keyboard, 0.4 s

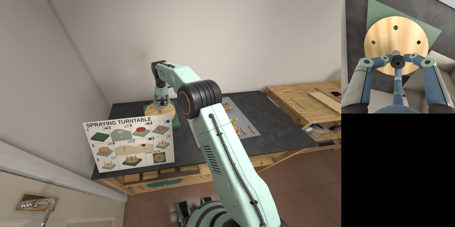R -58 536 575, 0 100 2, 2 2 -100, 27, tips 0 -22 146, 18 10 146, -19 11 146. Base. Camera 692, 0 74 67, 100 0 0

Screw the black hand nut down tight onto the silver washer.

> a17 s3 q8 x15 thumb 0 -1 0 middle 0 0 1
